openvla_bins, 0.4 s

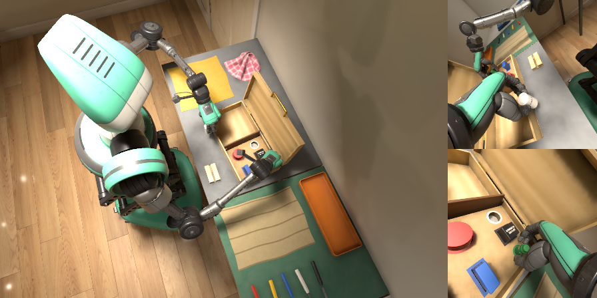R 184 64 1250, 0 37 93, 63 -72 29, 32, tips 15 24 124, 24 70 125, 6 71 125, -10 41 63, -21 39 58. L -69 -98 1262, 0 38 93, -48 -81 33, 23, tips 16 -26 124, 24 -64 125, 6 -63 125, -10 -43 56, -22 -42 51. Base. Camera 1230, 0 -38 -93

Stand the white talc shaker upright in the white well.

128 121 111 128 128 128 85 128 128 128 128 128 128 128 128 128 128 127 129 128 128 128 163 142 96 128 106 77 21 128 128 128 128 128 128 128 128 128 128 128 128 128 128 128 128 128 128
